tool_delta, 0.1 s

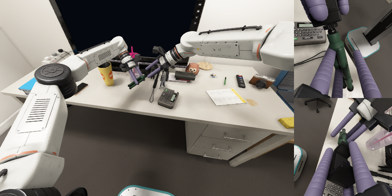R 16 363 547, -72 68 10, -51 -63 58, 42. L -46 424 549, 50 64 -59, -47 -38 -80, 43. Camera 598, 0 72 70, 100 0 0

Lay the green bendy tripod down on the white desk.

R500500501500500548461 L500500500500501501492
